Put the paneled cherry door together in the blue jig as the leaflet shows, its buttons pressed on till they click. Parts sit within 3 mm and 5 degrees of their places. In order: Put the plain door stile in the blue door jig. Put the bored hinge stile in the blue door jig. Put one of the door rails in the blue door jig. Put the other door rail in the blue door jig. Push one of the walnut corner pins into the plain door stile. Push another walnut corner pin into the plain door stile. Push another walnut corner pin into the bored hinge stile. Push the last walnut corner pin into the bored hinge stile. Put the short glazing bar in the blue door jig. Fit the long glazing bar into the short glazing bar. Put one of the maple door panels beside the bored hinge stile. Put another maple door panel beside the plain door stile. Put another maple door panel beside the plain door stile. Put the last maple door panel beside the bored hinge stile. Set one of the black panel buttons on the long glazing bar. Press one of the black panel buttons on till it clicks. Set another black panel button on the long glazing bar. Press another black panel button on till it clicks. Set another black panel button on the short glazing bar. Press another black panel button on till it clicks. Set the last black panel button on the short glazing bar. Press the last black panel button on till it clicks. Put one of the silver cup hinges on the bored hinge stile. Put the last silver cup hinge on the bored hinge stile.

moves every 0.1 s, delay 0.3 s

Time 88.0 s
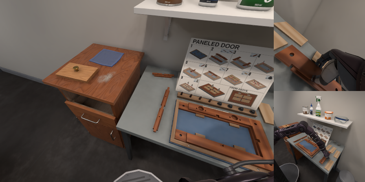C548 R667612272500600500597500474024t512513604i520550605m506551605r492534549l482533544e603515259

R458497515500468501500
R458499515500468500500i498490497m499493498r499501499l500501499
R458499516500469500500
R458499516500469500500
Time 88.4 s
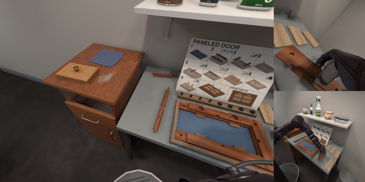C548 R652607278500600500599500514024t512513604i520550605m506551605r492535548l482534543e601507247

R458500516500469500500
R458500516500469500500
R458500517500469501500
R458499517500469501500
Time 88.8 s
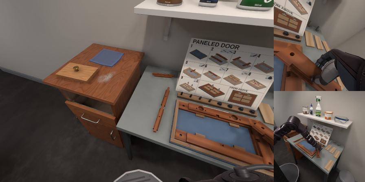C548 R636607284501600500584500554024t512513604i520550605m505551605r491536547l482535542e601508236

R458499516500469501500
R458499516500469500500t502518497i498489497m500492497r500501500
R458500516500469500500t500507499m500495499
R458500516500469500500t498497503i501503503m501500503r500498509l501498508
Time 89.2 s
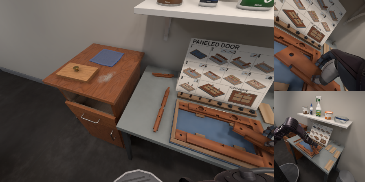C548 R620607290500600500554500584012t513521603i519545604m505547604r491536547l482535542e601509232

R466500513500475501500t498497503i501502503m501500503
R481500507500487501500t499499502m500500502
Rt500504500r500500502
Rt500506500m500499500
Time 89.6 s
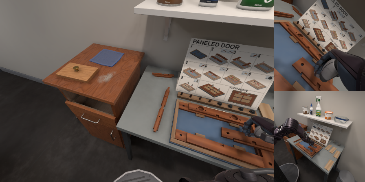C548 R604607296501600500515500599002t513528603i519542605m505543604r491534551l482533546e602510234

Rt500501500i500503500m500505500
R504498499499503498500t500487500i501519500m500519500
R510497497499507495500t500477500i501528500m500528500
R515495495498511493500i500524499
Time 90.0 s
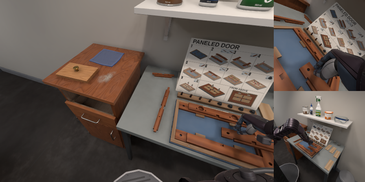C548 R601607297500600500509500600000t513531604i520542606m505542605r491534555l482533550e603510234

R519494493498514491500
R521493493498515490500
R522494493499515490500
R520500493499513491500
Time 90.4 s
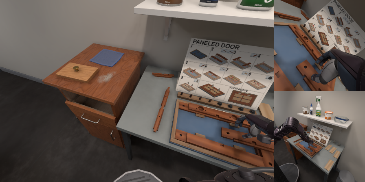C548 R605606296506600497519501598045t513511605i520568606m505569606r491534555l482533550e600506236

R518506494499512491500
R511510496500508494500
R505511499500504497500
R500507500
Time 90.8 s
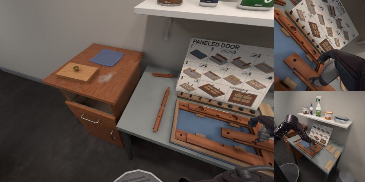C548 R615605293518598494537499593050t513508604i520570606m505571605r491534555l482533550e600506238

hold
hold
hold
hold
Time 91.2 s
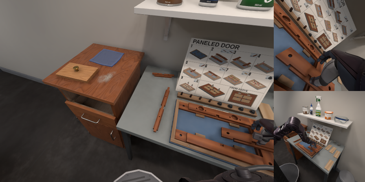C548 R617608292522597492542498591050t513508604i520570606m505571605r491534555l482533550e602509239

R500505501
R500509501
R500511501
R500510500
R500509500
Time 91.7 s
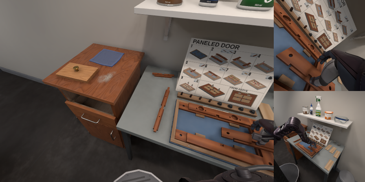C548 R617609292522597492542498591050t513508604i520570606m505571605r491534555l482533550e603509239

R499507500
R499504501
hold
R499500500
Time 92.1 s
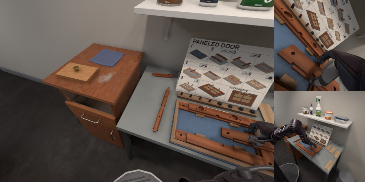C548 R617614292522597492542498591050t513508604i520570606m505571605r491534555l482533550e605514240

Rt500506500i500496500m500495500
hold
Rt500506500i500496500m500495500
Rt500499500i500495500m500495500
